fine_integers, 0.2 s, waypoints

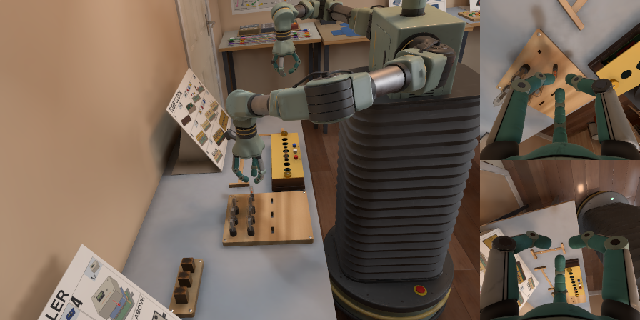R 395 -330 200, 0 0 -100, -71 71 0, 30, tips 0 -23 132, 20 11 133, -20 11 133. L 527 260 102, -1 -1 -100, -27 -96 1, 21, tips 0 19 147, 16 -9 147, -16 -9 147. Base. Camera 441 1134 732, 11 -83 -54, -99 -6 -11
39469,-32977,20033,-12050,29000,-41,2998,0,-2297,13214,1993,1139,13279,-1996,1149,13278,52687,25970,10245,31054,-4211,-73,2055,0,1862,14652,1573,-891,14679,-1564,-917,14677,0,0,0

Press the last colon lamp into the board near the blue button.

39468,-33081,19995,-12053,29002,-50,2917,0,-2310,13218,1960,1142,13269,-1934,1184,13269,53229,26844,9392,31185,-4209,-27,2081,0,1837,14690,1604,-911,14692,-1541,-896,14675,20,36,4
